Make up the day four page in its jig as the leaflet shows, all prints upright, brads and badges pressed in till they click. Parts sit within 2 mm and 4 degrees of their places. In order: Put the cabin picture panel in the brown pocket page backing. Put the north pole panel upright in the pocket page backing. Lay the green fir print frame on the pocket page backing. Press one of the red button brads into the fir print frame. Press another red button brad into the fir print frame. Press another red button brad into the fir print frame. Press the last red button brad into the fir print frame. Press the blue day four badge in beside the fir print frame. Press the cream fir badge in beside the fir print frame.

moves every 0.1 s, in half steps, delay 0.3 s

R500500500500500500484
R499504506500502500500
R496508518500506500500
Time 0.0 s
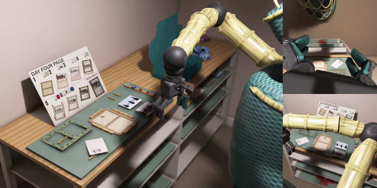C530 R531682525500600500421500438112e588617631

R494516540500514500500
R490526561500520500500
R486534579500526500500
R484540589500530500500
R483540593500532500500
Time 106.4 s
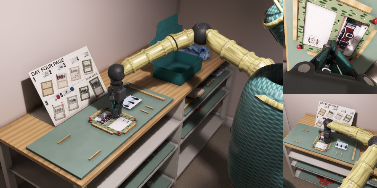C530 R475744615500600500417500555000e581651660

R506458550
R510472580e536500524
R513492598
R514500605
R512500602
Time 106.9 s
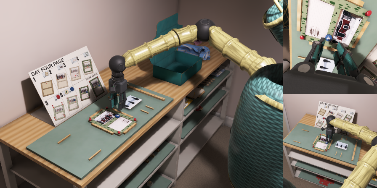C530 R476735625500600500417500555037e587648663

R512500602
R514500605500502500500
R513500607
R513500607
R512500604
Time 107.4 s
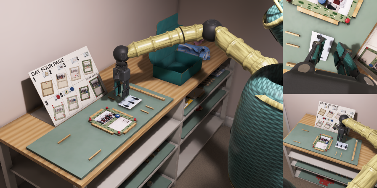C530 R480735654500600499417501556037e597651669

R512500602502502500500
R514500603
R514506601
R510524584
R506542560
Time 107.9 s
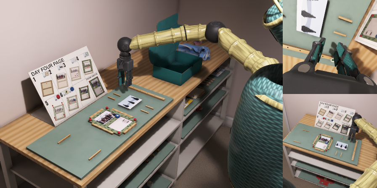C530 R484735684500600499418501557037e602654672

R502544531
R500536510
R498522500
R499512496
R501506496
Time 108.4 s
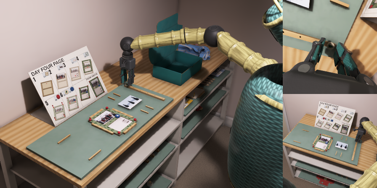C530 R486744698500600499418501557037e601660672

R500502498
hold
R496498497
hold
hold
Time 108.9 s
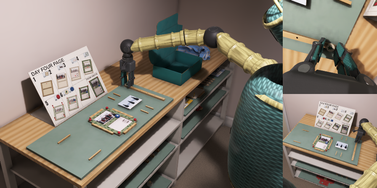C530 R486746698500600500418500557037e600661672

R502500500
hold
hold
hold
hold
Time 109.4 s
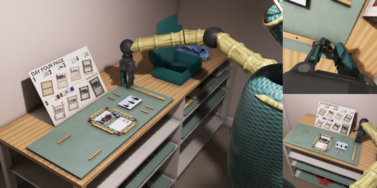C530 R486746698500600500418500557037e600661672

hold
hold
R500498500500500500476
hold
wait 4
R500486498
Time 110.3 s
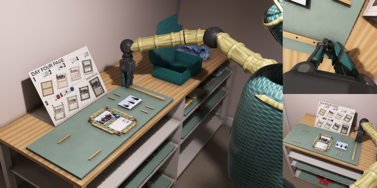C530 R486746698500600500418500557022e600661672

R499472494
R493458472
R489454445e502478498
R482470419e495480495
R479490402e489486492
R477500393e480492490
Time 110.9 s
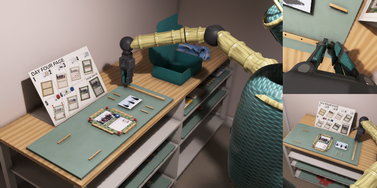C530 R484738692499600500418500557022e601657672

R479498394
R479498394
R477500393
R477500393
R477500393
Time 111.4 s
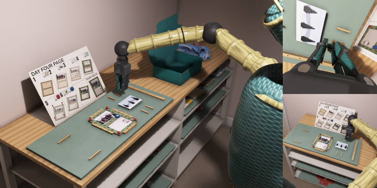C530 R478737664500600500418500557022e596654669

R478498396
R479498394
R479500394
R479500394
R476498395
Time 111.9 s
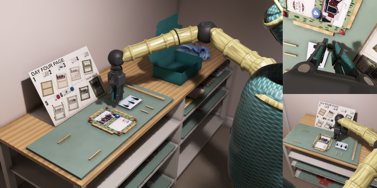C530 R472737635500600500418500557022e585651663

R476498397
R479500402e456502465
R482504417e465506471
R489512445
R494520470
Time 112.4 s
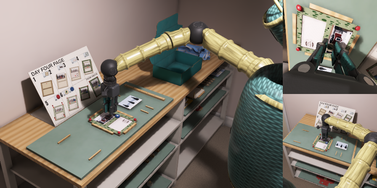C530 R465737607500600500418500557022e572649653

R496520487
R499514496
hold
hold
hold
